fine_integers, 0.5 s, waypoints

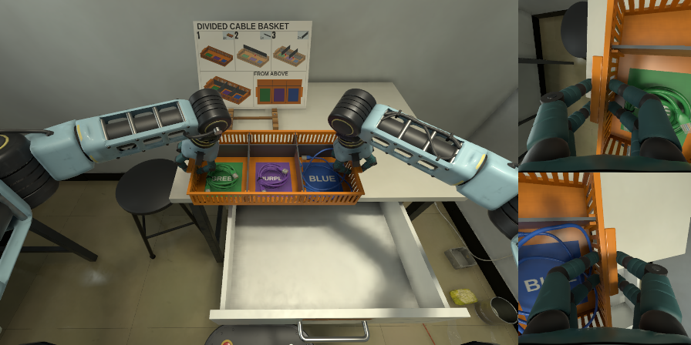R 527 -254 855, 20 -36 -91, -8 -93 35, 16, tips 18 -14 130, 19 19 131, -19 18 131, -19 -14 130. L 528 171 855, 20 36 -91, 7 -93 -35, 16, tips 19 12 130, 19 -20 131, -19 -19 131, -19 12 131. Base. Head 0 52. Camera 131 -1 1324, 62 0 -79, 0 -100 0
52738,-25392,85506,27616,-543,3047,1649,1847,-1386,13030,1857,1883,13089,-1857,1751,13088,-1857,-1388,13012,52823,17136,85527,-27580,-479,-3018,1637,1852,1217,12994,1857,-2039,13112,-1857,-1917,13103,-1857,1243,13056,0,0,0,-9,9023

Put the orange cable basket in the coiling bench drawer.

35678,-37396,85084,27496,-602,2842,182,1848,589,12055,1857,-1307,11483,-1857,-1384,11415,-1857,1432,11481,35629,5149,85180,-27482,-553,-2866,157,1852,-565,12092,1857,1161,11412,-1857,1216,11525,-1857,-1761,11319,0,2,0,-22,9027
